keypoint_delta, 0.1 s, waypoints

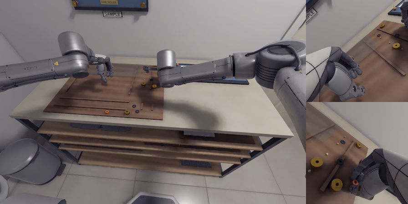R 49 490 583, 0 100 0, 10 0 99, 12, tips 16 36 134, 26 64 135, 7 65 135, -11 43 71. L -229 413 535, 0 100 0, -20 0 -98, 26, tips 15 -30 134, 26 -71 135, 7 -72 135, -11 -43 71. Base. Camera 515, 0 75 67, 100 0 0

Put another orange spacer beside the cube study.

R502499500499500511496501487t500506498i499498499m500497498r500500497 L500500500t500501500i500499500m500500500r500500500
